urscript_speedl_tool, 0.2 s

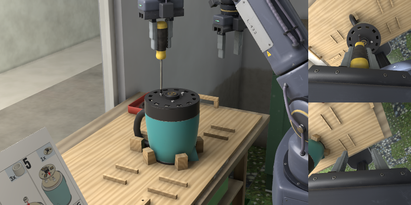R 228 398 1390, 0 100 0, 80 1 59, 56. L 13 314 1189, -1 100 0, 92 1 39, 29. Base. Camera 652, -1 38 93, 100 2 0

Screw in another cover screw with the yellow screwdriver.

speedl(in_tool([0.000, 0.000, 0.000, 0.00, 0.00, 0.00]), a=5) # right
rq_move(125) # right
speedl(in_tool([0.000, -0.003, 0.000, 0.01, 0.03, 2.19]), a=5) # left
rq_move(255) # left
set_base([0.000, 0.000, 0.00])
